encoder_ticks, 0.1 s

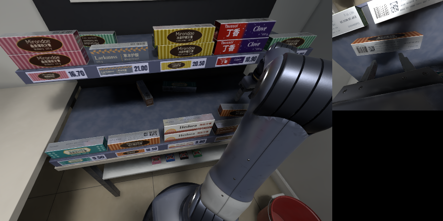R joints 42 23 73 8 74 -45, 436 -302 84, 21 -1 -98, -1 100 -1, 63. Torso joints 232. Base. Head -10 46. Camera 20 139 493, 69 -12 -72, -17 -99 0
2531,2307,2883,2141,2894,1540,63,232,0,0,2048,1937,2569

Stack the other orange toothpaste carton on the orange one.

2536,2325,2852,2140,2953,1311,63,232,0,0,2048,1937,2569
